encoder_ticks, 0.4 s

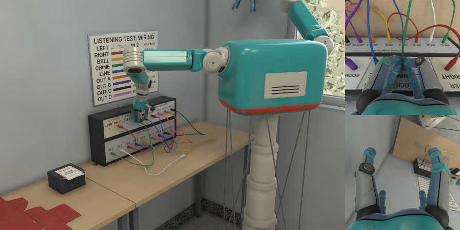R joints 136 27 -88 28 124 -115 -62, 481 -89 1517, 14 10 -98, -17 98 7, 126, tips 0 -73 123, 72 0 123, 0 72 123, -72 0 123. L joints 1 95 -29 112 70 -54 19, 332 548 959, 19 11 -97, -97 20 -17, 5, tips 0 6 121, 7 0 122, 0 -12 124, -12 0 124. Torso joints 579. Base. Camera -1316 776 1485, 93 -23 -29, -24 -97 -1
3590,2355,1052,2365,3457,744,1341,126,0,-73,123,72,0,123,0,72,123,-72,0,123,2055,3124,1714,3325,2845,1430,2266,5,0,6,121,7,0,122,0,-12,124,-12,0,124,579,0,0,2048

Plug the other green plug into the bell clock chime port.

3590,2354,1052,2363,3457,743,1340,126,0,-73,123,72,0,123,0,72,123,-72,0,123,2053,3125,1715,3328,2842,1431,2269,21,0,18,124,17,0,123,0,-16,123,-16,0,123,579,0,0,2048
